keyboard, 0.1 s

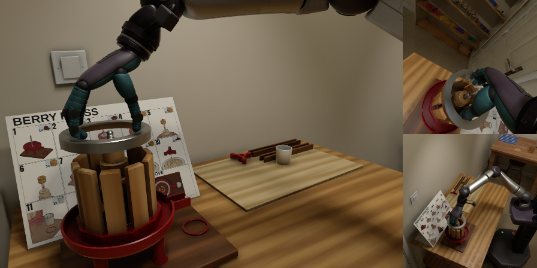R -161 128 462, 0 100 -1, -91 -1 -40, 79, tips 9 -1 124, 20 99 124, 4 88 125, -13 97 122, -27 90 109. Base. Camera 402, -1 29 96, 100 3 0

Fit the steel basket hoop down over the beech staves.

> d1 f7 z13
